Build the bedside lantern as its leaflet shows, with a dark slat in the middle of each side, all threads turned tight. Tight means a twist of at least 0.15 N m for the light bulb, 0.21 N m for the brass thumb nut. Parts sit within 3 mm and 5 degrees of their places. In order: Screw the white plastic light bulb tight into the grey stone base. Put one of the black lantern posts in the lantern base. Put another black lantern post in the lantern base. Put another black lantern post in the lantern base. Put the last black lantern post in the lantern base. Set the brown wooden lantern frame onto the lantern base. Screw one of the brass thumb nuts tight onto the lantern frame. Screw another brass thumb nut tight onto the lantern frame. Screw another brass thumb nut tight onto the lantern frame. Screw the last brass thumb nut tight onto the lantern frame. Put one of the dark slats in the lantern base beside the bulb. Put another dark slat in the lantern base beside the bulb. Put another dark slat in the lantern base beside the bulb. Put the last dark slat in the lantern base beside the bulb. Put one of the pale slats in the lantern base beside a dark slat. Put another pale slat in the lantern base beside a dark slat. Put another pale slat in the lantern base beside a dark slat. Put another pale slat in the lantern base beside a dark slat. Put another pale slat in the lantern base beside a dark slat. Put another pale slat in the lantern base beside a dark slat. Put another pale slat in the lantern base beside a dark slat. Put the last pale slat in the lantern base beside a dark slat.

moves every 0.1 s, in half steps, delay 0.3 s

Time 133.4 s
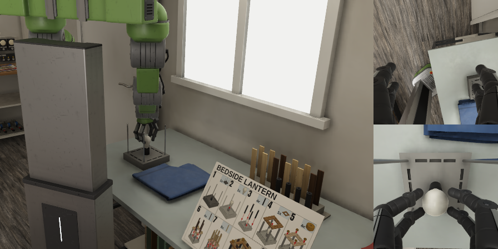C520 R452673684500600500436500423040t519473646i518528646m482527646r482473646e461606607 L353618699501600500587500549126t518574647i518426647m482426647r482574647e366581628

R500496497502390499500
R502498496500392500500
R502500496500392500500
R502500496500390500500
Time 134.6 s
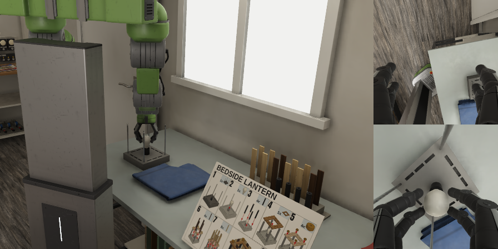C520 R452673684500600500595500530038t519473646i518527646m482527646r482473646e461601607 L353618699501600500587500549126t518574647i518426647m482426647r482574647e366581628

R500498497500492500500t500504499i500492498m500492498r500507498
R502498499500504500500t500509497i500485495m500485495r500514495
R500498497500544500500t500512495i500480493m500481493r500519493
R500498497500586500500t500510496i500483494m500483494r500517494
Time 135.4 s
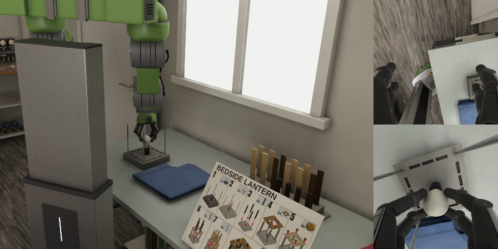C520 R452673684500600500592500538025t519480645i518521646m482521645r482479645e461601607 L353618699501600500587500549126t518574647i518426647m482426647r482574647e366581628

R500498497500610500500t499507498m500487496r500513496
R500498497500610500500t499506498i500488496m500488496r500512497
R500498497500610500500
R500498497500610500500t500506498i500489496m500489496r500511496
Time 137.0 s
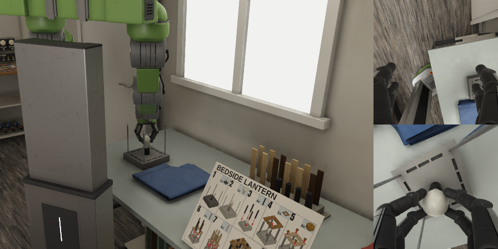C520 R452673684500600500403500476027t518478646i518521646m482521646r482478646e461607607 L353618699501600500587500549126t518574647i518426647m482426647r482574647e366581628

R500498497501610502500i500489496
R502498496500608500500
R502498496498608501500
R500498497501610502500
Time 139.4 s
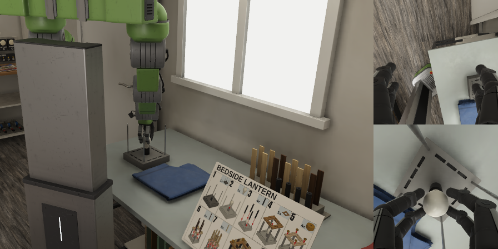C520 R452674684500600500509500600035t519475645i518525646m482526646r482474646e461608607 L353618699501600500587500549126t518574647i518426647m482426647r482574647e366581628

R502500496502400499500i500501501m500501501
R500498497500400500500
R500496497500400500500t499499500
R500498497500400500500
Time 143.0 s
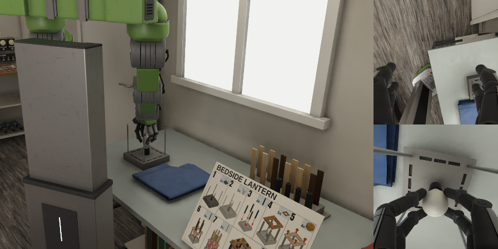C520 R452674684500600500421500561027t519478646i518521646m482520646r482480646e461608607 L353618699501600500587500549126t518574647i518426647m482426647r482574647e366581628

R500496494501538502500i500482493
R500496494501524502500
hold
R500494497500504500500
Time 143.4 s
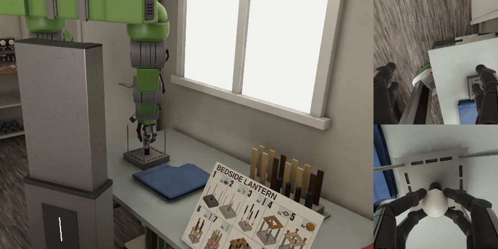C520 R452674684500600500443500582025t518478646i518519646m482519646r482480646e461608607 L353618699501600500587500549126t518574647i518426647m482426647r482574647e366581628

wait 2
Rt500508498i500488496m500487496r500512496
Rt500503499i500496499m500496499r500504499
Rt500499500i500501500m500501500r500499500
Rt500499500i500501500m500501500r500499500
Rt500499500i500501500m500501500r500499500
Rt500498500i500502500m500502500r500499500
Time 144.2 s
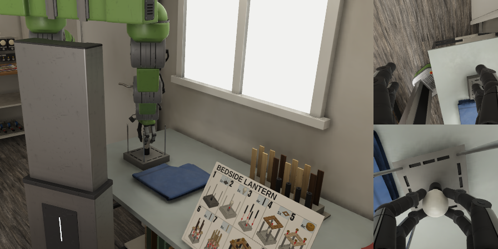C520 R452674684500600500448500585026t518478646i518520646m482520646r482480646e461608607 L353618699501600500587500549126t518574647i518426647m482426647r482574647e366581628

Rt500497499i500503499m500503499r500497499
Ri500503499m500503499
Rt500499500r500498499
Rt500501500i500501500m500501500
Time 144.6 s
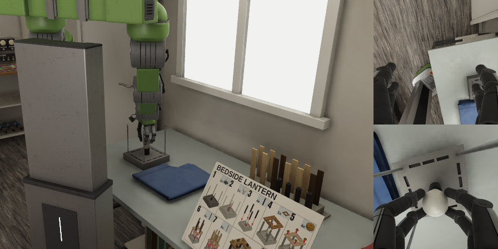C520 R452674684500600500449500586031t518475646i518522647m482523647r482477647e461608607 L353618699501600500587500549126t518574647i518426647m482426647r482574647e366581628

R502498496t500499501i500504501m500504501r500496501
R502488496t500498501i500505501m500504501
R502474496i500503501m500503501r500498501
R502458499m500501500
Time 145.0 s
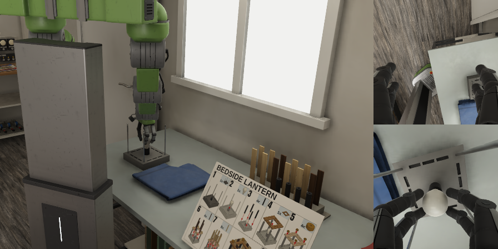C520 R452674684500600500449500586036t518474646i518525646m482525646r482474646e461608607 L353618699501600500587500549126t518574647i518426647m482426647r482574647e366581628

R500442497t500502500i500498500m500498500r500502500
R502416496t500503499i500494499m500494499r500505499
R506396495t500502500i500497500m500498500r500502500
R524394485500492500500t500502500i500497500m500497500r500503500
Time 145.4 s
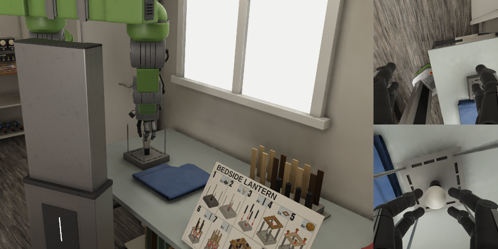C520 R452667684500600501449499586041t518472646i518528647m482528647r482472647e461607606 L353618699501600500587500549126t518574647i518426647m482426647r482574647e366581628

R546408471499484498500t500506499i500491498m500491498r500509498
R576446453497472500500t501500500i500499500m500499500r500501500
R601482440497464500500t500505499i500492498m500492498r500507498
R613500432497460500500t500499501i500504501m500504501r500497501
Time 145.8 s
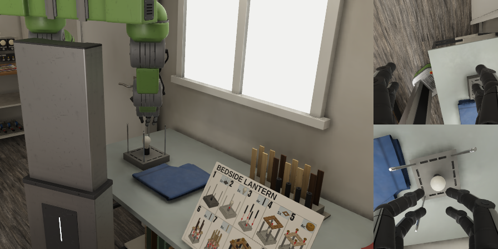C520 R455646682500600502445499584034t518475646i518524647m482525646r482475646e462604607 L353618699501600499587500549126t518574647i518426647m482426647r482574647e366581628

R616502432499460498500t500499501r500497501
R614502434499458498500
R613502435499458498500
R614502436499456498500
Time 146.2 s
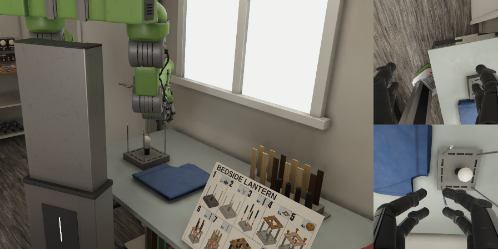C520 R479642668499600501423499564029t518477646i518522646m482522646r482478646e471604594 L353618699501600500587500549126t518574647i518426647m482426647r482574647e366581628

R615502438499454498500
R615502438499452498500
R615502438499450498500
R614502434497450497500
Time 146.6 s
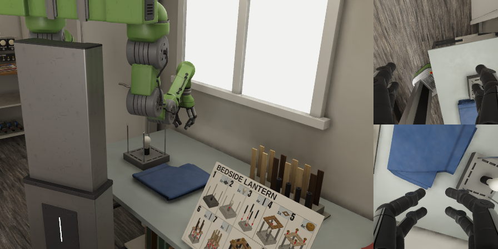C520 R501642656499600501408499540032t518476647i518524646m482524646r482476647e476604587 L353618699501600500587500549126t518574647i518426647m482426647r482574647e366581628

R609502428500450497500
R604500421500450497500
R597502414499450498500
R592502408499450498500
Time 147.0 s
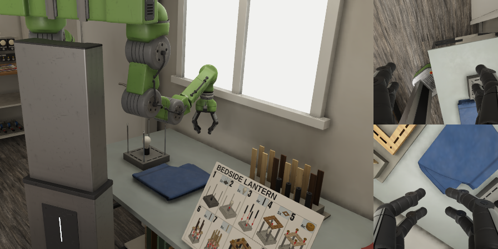C520 R528643641499600501400499499032t518476647i518524646m482524646r482476647e484600580 L353618699501600500587500549126t518574647i518426647m482426647r482574647e366581628

R590500405500452497500
R587500405500454497500
R587502405499454498500
R588502406499454498500
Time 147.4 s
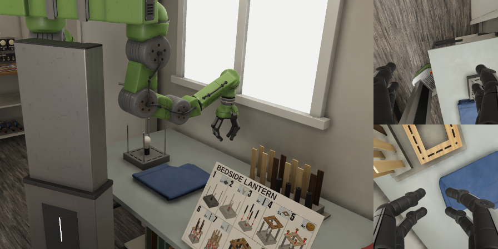C520 R546643624499600501406499467032t518476647i518524646m482524646r482476647e489598575 L353618699501600500587500549126t518574647i518426647m482426647r482574647e366581628

R588500406499456498500
R587500407499458498500
R587500407500458497500
R587504407500458497500
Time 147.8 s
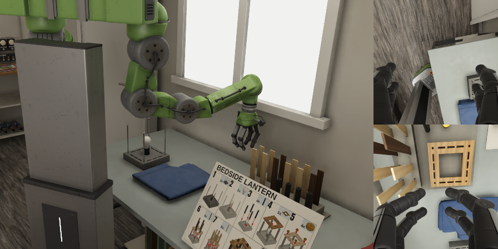C520 R565643604499600501422500437032t518476647i518524646m482524646r482476647e496595571 L353618699501600500587500549126t518574647i518426647m482426647r482574647e366581628

R580510415500462497500e557468480 Le501502502
R556532439497474497500
R531552466497486497500
R512556487500494497500
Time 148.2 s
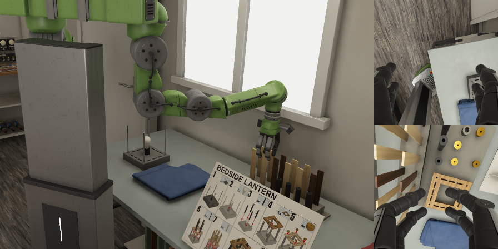C520 R584644584499600501446500416032t518476647i518524646m482524646r482476647e508590566 L353618699501600500587500549126t518574647i518426647m482426647r482574647e366581628

R502544499500498497500
R497524500
hold
hold
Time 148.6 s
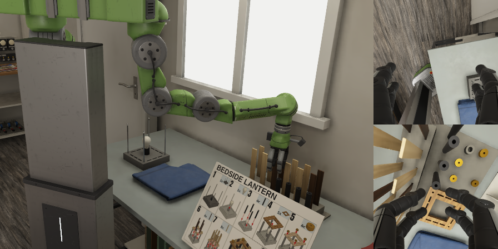C520 R590656577499600500454500411032t518476647i518524646m482524646r482476647e515591564 L354617699500600500587500549126t518574647i518426647m482426647r482574647e366581628

hold
hold
R497500500
R496500501
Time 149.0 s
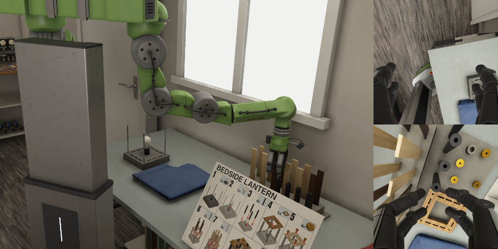C520 R590657577500600500454500411032t518476647i518524646m482524646r482476647e514591564 L353617699500600500587500549126t518574647i518426647m482426647r482574647e366581628

R496498501
hold
hold
hold
R497520497t500503499i500497499m500497499r500503499
